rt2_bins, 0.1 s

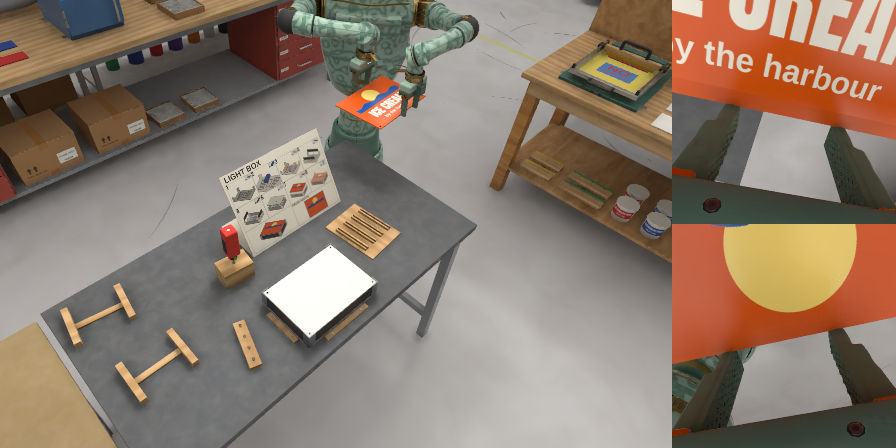R 398 -27 306, -2 -2 -100, 77 -63 -1, 66. L 547 151 308, 1 3 -100, -77 63 1, 66. Base. Camera 2078 -151 1305, -68 3 -73, -2 100 5

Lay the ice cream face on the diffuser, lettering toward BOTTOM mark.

0 128 128 128 128 128 128 101 128 128 128 128 128 128 103 128 133 126
